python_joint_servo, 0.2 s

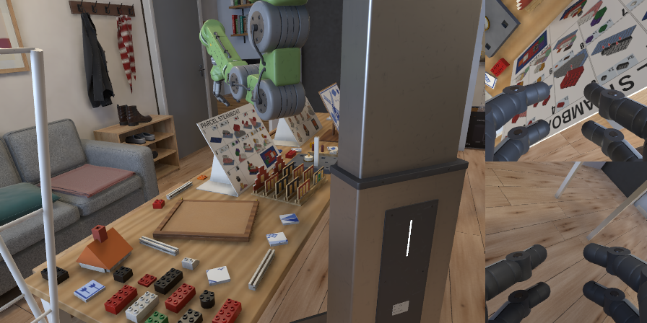R joints 80 -34 46 21 114 -66 -72, 322 -363 636, 88 -22 -42, 5 -84 55, 29, tips 18 -23 147, 18 22 147, -18 22 147, -18 -22 147. L joints 9 2 86 37 90 -162 -15, 557 209 1080, 15 -24 -96, -2 97 -24, 27, tips 19 22 147, 18 -22 147, -18 -22 146, -18 22 146. Torso joints 728. Base. Camera -684 506 1278, 91 -24 -34, -28 -96 -7
right.servo_j([1.395, -0.591, 0.799, 0.368, 1.986, -1.156, -1.261])
right.gripper.move(0.029)
right.move_thumb(0.018, -0.023, 0.147)
right.move_index(0.018, 0.022, 0.147)
right.move_middle(-0.018, 0.022, 0.147)
right.move_ring(-0.018, -0.022, 0.147)
left.servo_j([0.159, 0.029, 1.508, 0.648, 1.564, -2.835, -0.264])
left.gripper.move(0.027)
left.move_thumb(0.019, 0.022, 0.147)
left.move_index(0.018, -0.022, 0.147)
left.move_middle(-0.018, -0.022, 0.146)
left.move_ring(-0.018, 0.022, 0.146)
torso.move(0.728)
base.move(0.000, 0.000, 0.000)

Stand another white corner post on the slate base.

right.servo_j([1.396, -0.584, 0.791, 0.365, 1.988, -1.156, -1.265])
right.gripper.move(0.030)
right.move_index(0.018, 0.023, 0.147)
right.move_middle(-0.018, 0.023, 0.147)
right.move_ring(-0.018, -0.023, 0.147)
left.servo_j([0.246, 0.067, 1.480, 0.631, 1.452, -2.800, -0.526])
left.move_middle(-0.018, -0.022, 0.147)
left.move_ring(-0.018, 0.023, 0.146)
torso.move(0.729)
